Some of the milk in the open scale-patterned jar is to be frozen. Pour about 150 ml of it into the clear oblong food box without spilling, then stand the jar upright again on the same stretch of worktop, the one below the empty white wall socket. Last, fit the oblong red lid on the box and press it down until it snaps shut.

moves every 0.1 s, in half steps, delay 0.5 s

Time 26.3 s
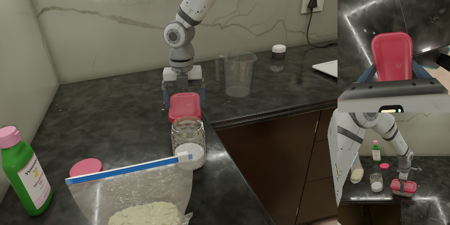C530 R505599425500600500600500494097e562474394

R500524500
R500530500
R500532500
R500534500
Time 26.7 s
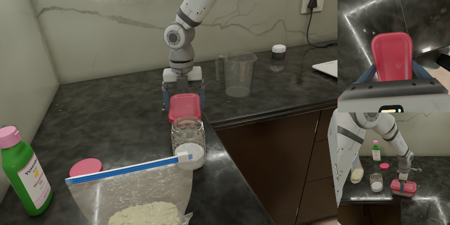C530 R505599425499600500600501494097e561475395

hold
hold
R500530500
R500520500
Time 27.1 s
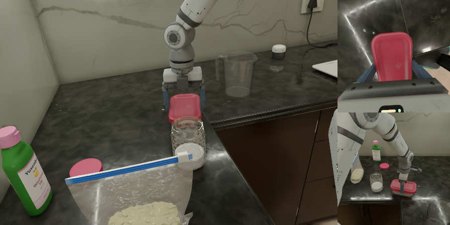C530 R505600425499600500600501494097e561475395

R500512500
R500506500
R500504500
R500502500
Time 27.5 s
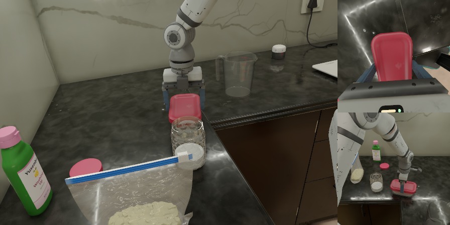C530 R505600425499600500600501494097e561475395

R500500500
hold
hold
R500500500500500500513
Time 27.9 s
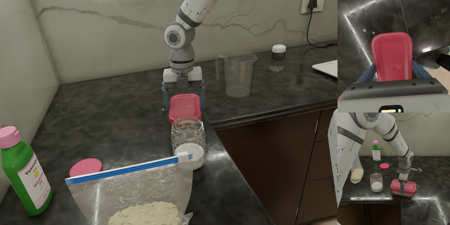C530 R505600425500600500600500494097e561475395

hold
hold
hold
hold
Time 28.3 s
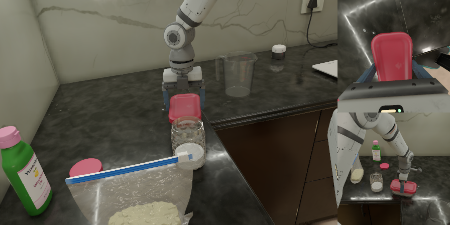C530 R505600425500600500600500494097e561475395

hold
R500494500
R502482500
R502458500502500500500
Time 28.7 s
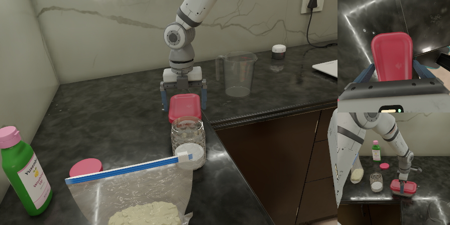C530 R505600425500600500600500494110e561474395

R502432500
R500414500
R500408500
R500422500
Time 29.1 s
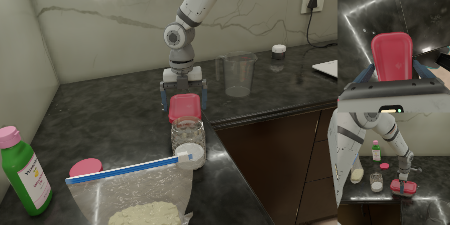C530 R505598425500600500600500494110e562474394

R500444500
R500470500
hold
hold
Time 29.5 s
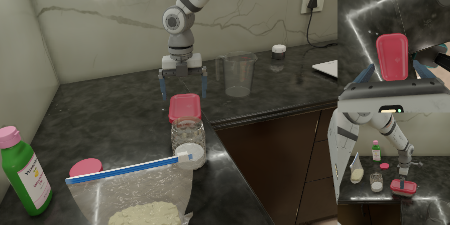C530 R505585425499600501600501494110e570468390

R500500500
hold
hold
hold
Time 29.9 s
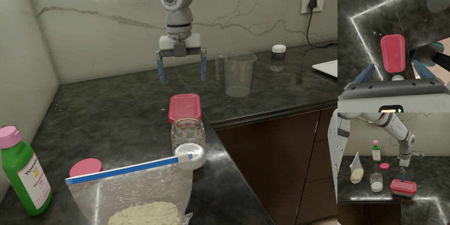C530 R505575425499600501600501494110e573465388

hold
hold
hold
hold
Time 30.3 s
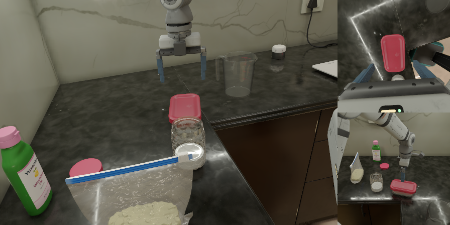C530 R505575425500600501600500494110e573465388

hold
hold
hold
hold
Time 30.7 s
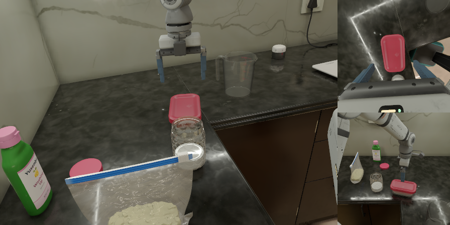C530 R505575425500600501600500494110e573465388

hold
hold
hold
hold
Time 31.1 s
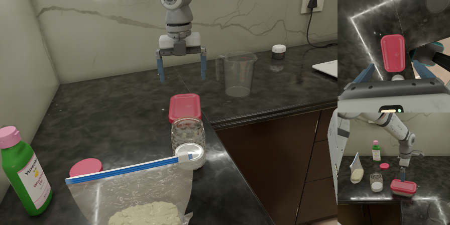C530 R505575425500600501600500494110e573465388

hold
hold
hold
hold
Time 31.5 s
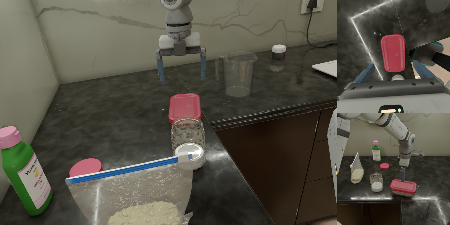C530 R505575425500600501600500494110e573465388

done
